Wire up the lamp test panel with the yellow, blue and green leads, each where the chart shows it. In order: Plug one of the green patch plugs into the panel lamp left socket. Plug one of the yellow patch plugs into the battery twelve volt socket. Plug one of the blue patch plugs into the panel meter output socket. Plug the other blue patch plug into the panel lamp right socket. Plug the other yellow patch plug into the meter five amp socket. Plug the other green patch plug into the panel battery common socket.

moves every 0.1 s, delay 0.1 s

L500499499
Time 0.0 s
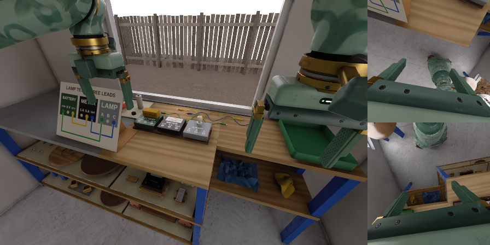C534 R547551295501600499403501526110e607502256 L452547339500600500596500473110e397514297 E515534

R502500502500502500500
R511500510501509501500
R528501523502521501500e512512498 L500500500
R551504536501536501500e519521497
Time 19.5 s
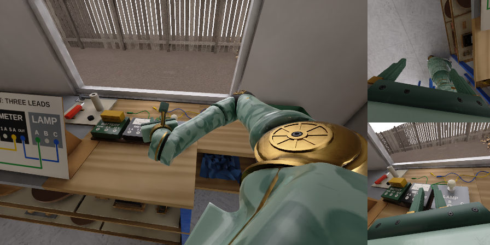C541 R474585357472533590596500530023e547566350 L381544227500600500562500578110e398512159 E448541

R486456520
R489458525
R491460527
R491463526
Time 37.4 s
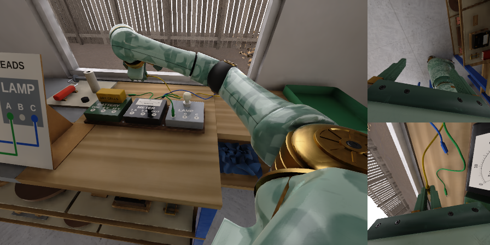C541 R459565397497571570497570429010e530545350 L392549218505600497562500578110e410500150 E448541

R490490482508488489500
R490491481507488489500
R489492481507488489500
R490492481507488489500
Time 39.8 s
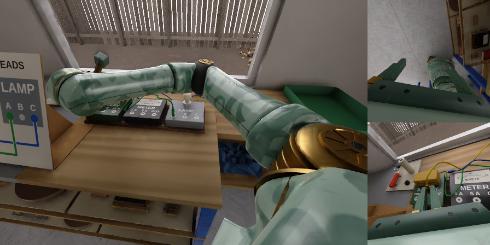C541 R437565357474549583596517520010e515543345 L392549218505600497562500578110e410500150 E448541

R499515500504494490500
R500511501503496494500
R500507500501497497500
R501504500
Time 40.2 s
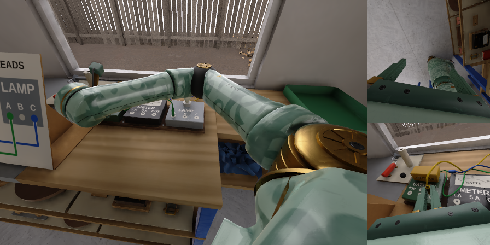C541 R437571357473548584596502529010e515546345 L392549218505600497562500578110e410500150 E448541

R501501500500500499500
hold
hold
R500500500
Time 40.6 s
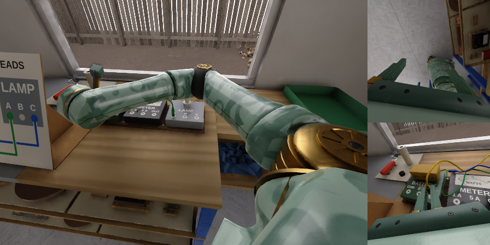C541 R437572357473548583595500531010e515546345 L392549218505600497562500578110e410500150 E448541

R500502500501500501500
R500504501
R501506501501500500500
R501506501
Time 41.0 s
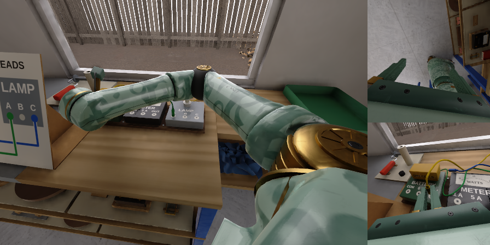C541 R437574358473547584595500531010e515547345 L392549218505600497562500578110e410500150 E448541

R500505500
R500505500
R501505500
R501504500
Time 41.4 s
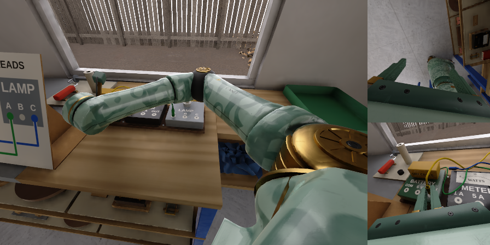C541 R436576358473547584595500531010e515548345 L392549218505600497562500578110e410500150 E448541

R501504500
hold
hold
R501505500
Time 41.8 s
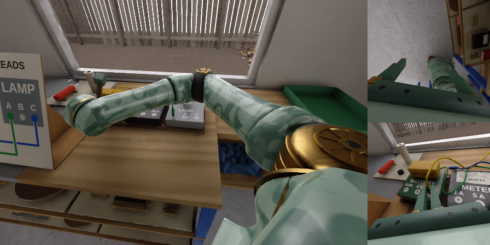C541 R436577358473546584595500531010e515549345 L392549218505600497562500578110e410500150 E448541

R501507500
R501508500500500500500
R501511500
R501511500
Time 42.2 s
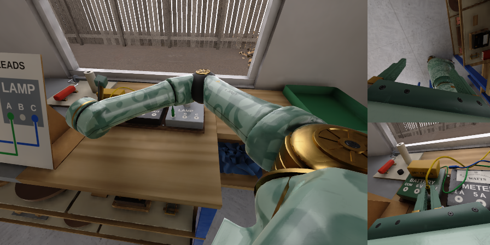C541 R436578358472545585595501531010e515550345 L392549218505600497562500578110e410501151 E448541

R501511500
R501510500
R501508500
R501505500
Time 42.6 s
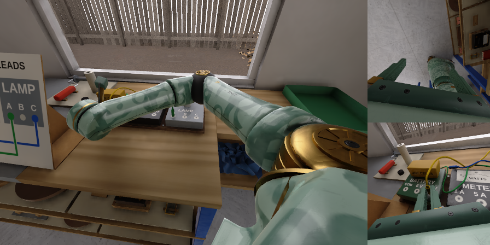C541 R436578358472544585595501531010e515550345 L392549218505600497562500578110e410501151 E448541

R501502500
R501501500
hold
hold
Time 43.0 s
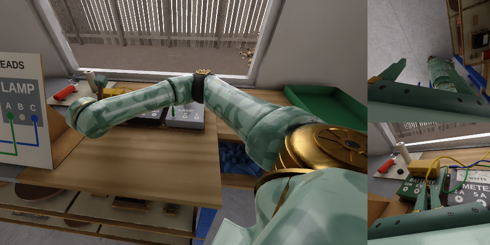C541 R436578358472546584595500531010e516550345 L392549218505600497562500578110e410500150 E448541

R501503500
R501506500
R501509500e499500499
R501512500
R501513500
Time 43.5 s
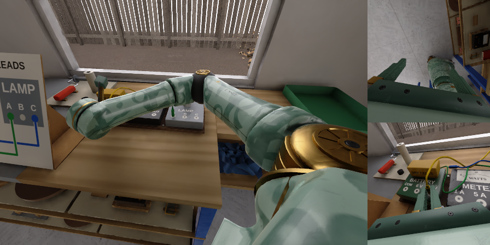C541 R436578358472544585595501531010e515550345 L392549218505600497562500578110e409501151 E448541

R501512500
R501508500
R501505500
R501502500
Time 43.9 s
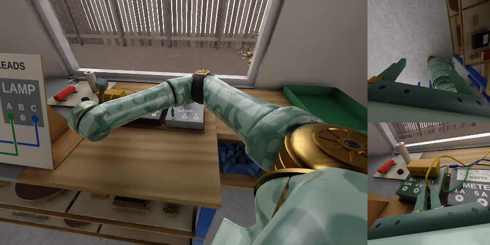C541 R436579358472545585595501531010e515550345 L392549218505600497562500578110e410501150 E448541

R501499500
R501498500
hold
hold
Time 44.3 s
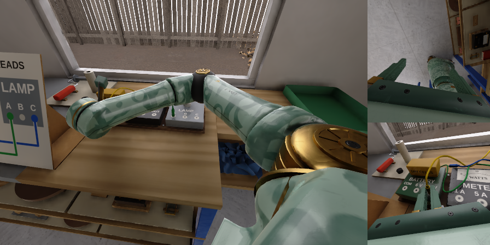C541 R436579358473547584595500531010e516549345 L392549218505600497562500578110e410500150 E448541

R501498499500500500513
hold
hold
hold
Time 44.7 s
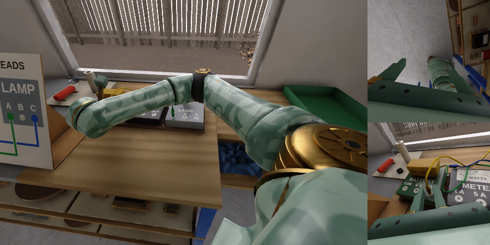C541 R436579358473547584595500531023e516549345 L392549218505600497562500578110e410500150 E448541

R501499499
R502497496
R503492492
R504487488
R504479488
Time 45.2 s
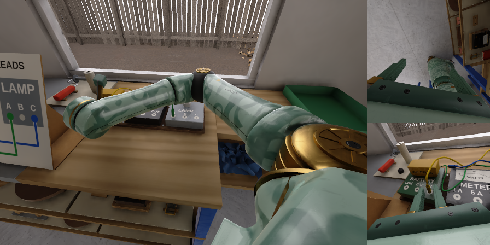C541 R437576355473547584595500531023e515549345 L392549218505600497562500578110e410500150 E448541

R503472489
R503472493
R502479496
R501488498
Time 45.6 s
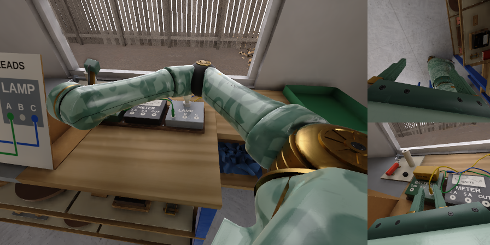C541 R438566352473547584595500531023e514544345 L392549218505600497562500578110e410501150 E448541

R500494499
hold
hold
hold
R502499500500502500500
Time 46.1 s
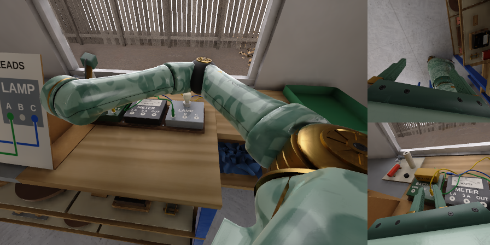C541 R438563351473547584595500531023e514542345 L392549218505600497562500578110e410500150 E448541

R503497499499503501500
R505494499496506503500e498484499
R506492499494509505500e498473498
R508492499493512506500e498469496
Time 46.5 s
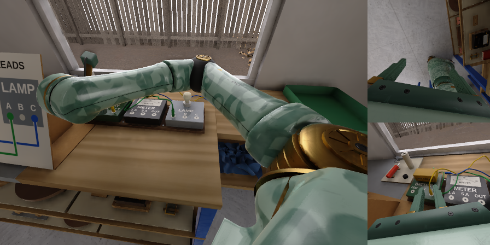C541 R440562351476548584597503526023e513538344 L392549218505600497562500578110e410500150 E448541

R509492500492514507500e498469494
R508493501492514507500
R508494501492514507500
R508496502492514507500
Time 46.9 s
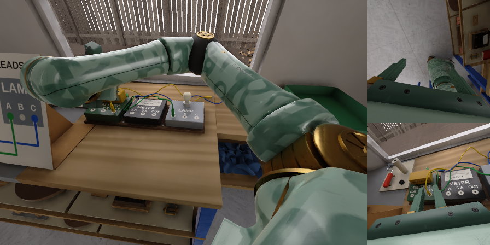C541 R443559352487556582599514506023e513526343 L392549218505600497562500578110e410500150 E448541

R508495503492514507500
R508496503492514507500
R507496504492514508500
R507497505492514508500
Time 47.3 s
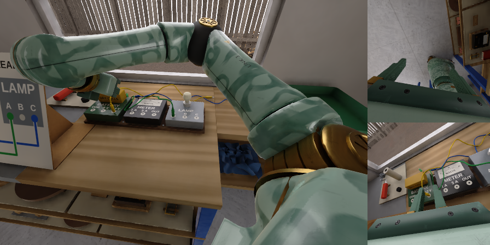C541 R446557353498564576595524482023e513520341 L392549218505600497562500578110e410500150 E448541

R508498505492514507500
R508498506492515507500
R507497507492515508500
R507498507492514508500
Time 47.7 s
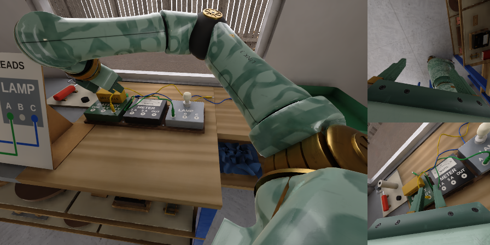C541 R449557356507575566584531456023e515516341 L392549218505600497562500578110e410500150 E448541

R508499507492514508500
R507500508493515507500
R507500509493515507500
R507500509492514508500
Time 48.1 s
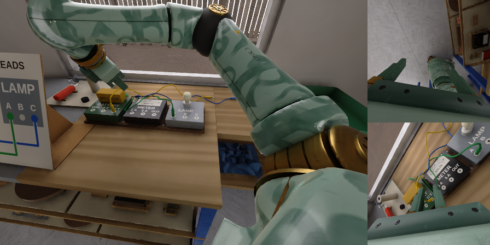C541 R452556359511582557570534437023e517515341 L392549218505600497562500578110e410500150 E448541

R507500510492514508500
R506500510493514507500
R505501510493514507500
R506501511493515507500
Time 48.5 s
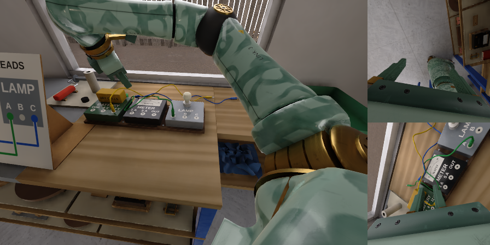C541 R455557363513589544550532420023e520515342 L392549218505600497562500578110e410500150 E448541

R506502511493515507500
R505503511493515507500
R505503512493515507500
R505503512493515507500e503508504
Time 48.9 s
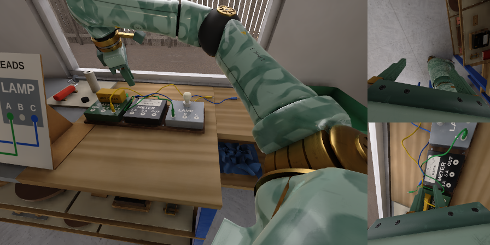C541 R457558368512594531527527408023e522516343 L392549218505600497562500578110e410500150 E448541

R504503512493515507500e502510504
R504504512493514506500
R504504512494514506500
R503505512494514507500
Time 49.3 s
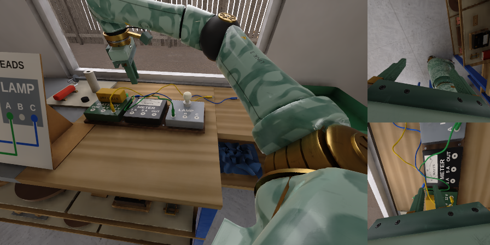C541 R459559374508598518503518402023e523519344 L392549218505600497562500578110e410500150 E448541

R502505512493514507500
R502505512492515506500
R501506512492515506500
R500507511493515506500
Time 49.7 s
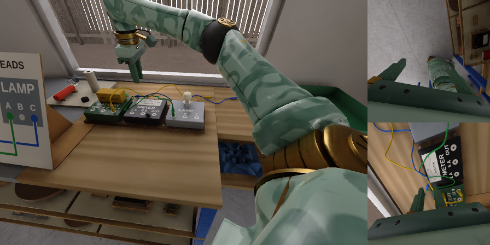C541 R459562379501600506480506402023e523522345 L392549218505600497562500578110e410500150 E448541

R500507511493515506500
R500507510492514506500
R499507509492514506500
R498507508493514506500
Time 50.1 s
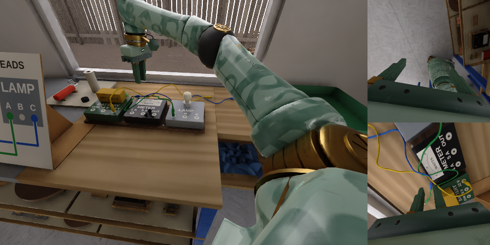C541 R459565384493600495458492409023e521524345 L392549218505600497562500578110e410500150 E448541

R497507507493514506500
R496507506492514506500
R494508505492513506500
R494508504493512505500
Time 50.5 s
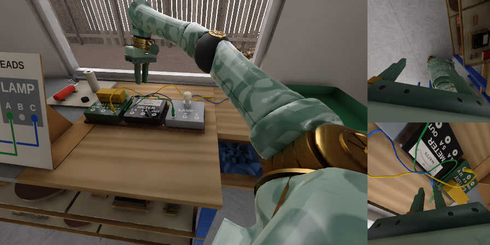C541 R458569387482597486441478422023e519528345 L392549218505600497562500578110e410500150 E448541

R496507503494510505500
R497504502496507504500e499509501
R498503501498504502500e498508500
hold
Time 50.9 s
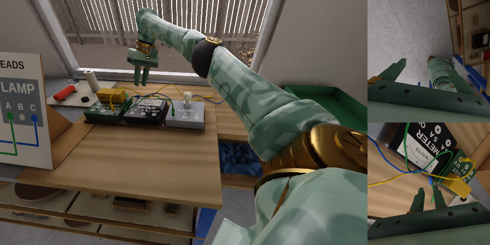C541 R455572389473594481432467434023e517531345 L392549218505600497562500578110e410500150 E448541

hold
hold
hold
R500502498
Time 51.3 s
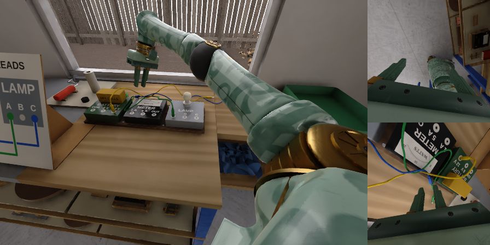C541 R455573389472594481431466435023e517532345 L392549218505600497562500578110e410501150 E448541

R498505497
R497510495500501500500
R496515493
R496516493499501500500
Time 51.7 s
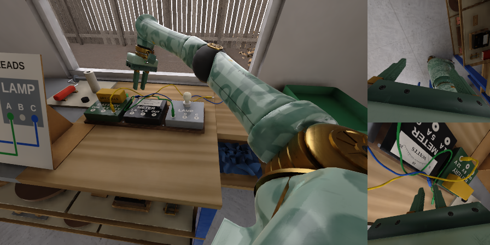C541 R454577387472594481431467436023e519534346 L392549218505600497562500578110e410501150 E448541

R496514494
R496512496
R497510498
R498506498
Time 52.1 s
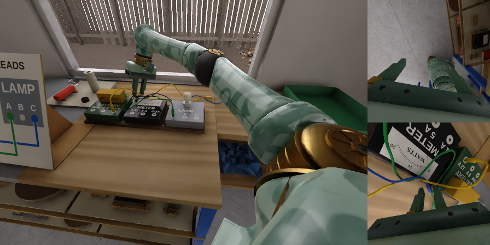C541 R452583385472594480431466437023e520538347 L392549218505600497562500578110e410501150 E448541

R499503499
hold
hold
hold
R500501499501501500477
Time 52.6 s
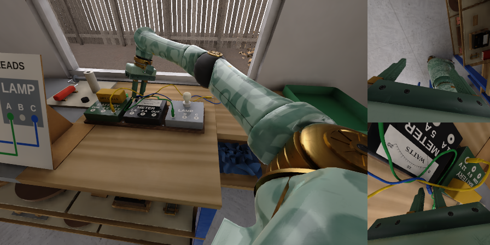C541 R451584385472594480431466437023e520538347 L392549218505600497562500578110e410501150 E448541

hold
R503503503500500499500
hold
hold
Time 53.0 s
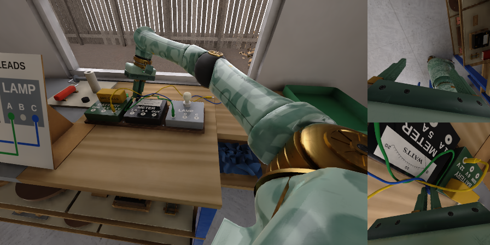C541 R451583385471594480431465437009e520538347 L392549218505600497562500578110e410501150 E448541

R502503501
hold
hold
hold
R502501502
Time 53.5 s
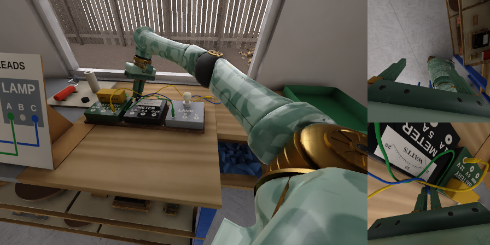C541 R451583385471594480431465437009e520538347 L392549218505600497562500578110e410501150 E448541

R502498504
R503493506502499499500
R503488506503497498500
R505487506506494496500
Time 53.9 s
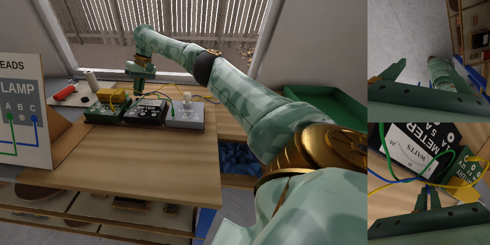C541 R452582386473594481431467436009e519537346 L392549218505600497562500578110e410500150 E448541

R506488506509492495500
R508490506511490494500
R509491506512489493500
R509491507512489493500
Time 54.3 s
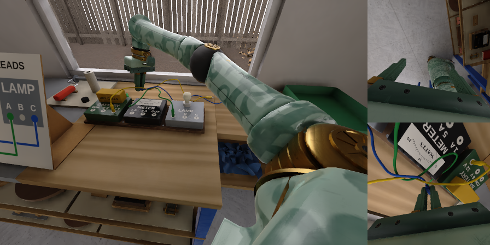C541 R454577389482598492438482423009e517534345 L392549218505600497562500578110e410501150 E448541

R509491507512489493500
R509490507512488494500
R510490506512488494500
R511490506511488494500
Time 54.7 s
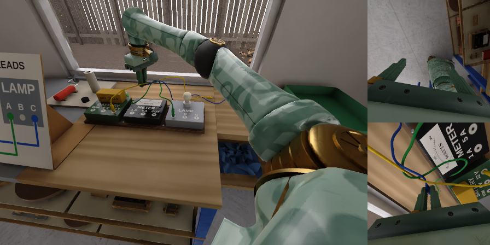C541 R459573393493599510454505411009e521531346 L392549218505600497562500578110e410501150 E448541

R513489506511488495500
R514489506511487495500
R515488506511487495500
R514488505511487495500e520494503
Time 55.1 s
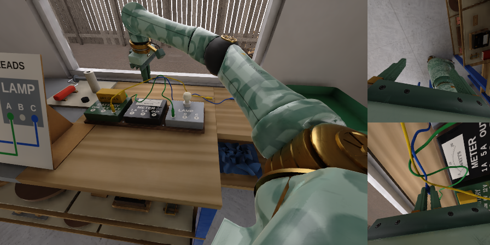C541 R463569395496597523471521407009e526530348 L392549218505600497562500578110e410501150 E448541

R515488503510487495500
R518487499509486495500
R521487496509486495500
R521487494509488495500
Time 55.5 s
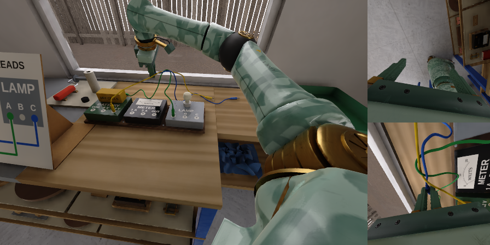C541 R471563396497593537493537407009e536528349 L392549218505600497562500578110e410500150 E448541

R520488493507489496500
R515491494505491497500
R509495497503495498500
R504497499
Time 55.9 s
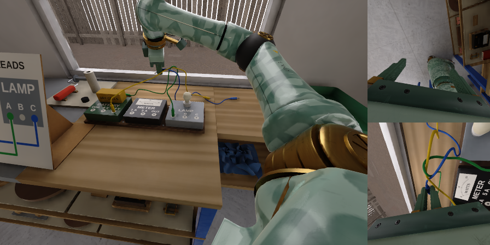C541 R478559394495589546509546412009e548528350 L392549218505600497562500578110e410501150 E448541

hold
hold
hold
hold
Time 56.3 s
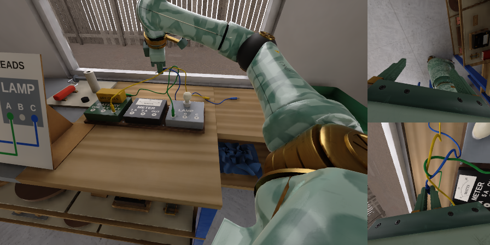C541 R478559394495589546509546412009e548528350 L392549218505600497562500578110e410500150 E448541

R498503501499500502500
R495507503498501505500
R490513507497504509500
R486518510496506513500
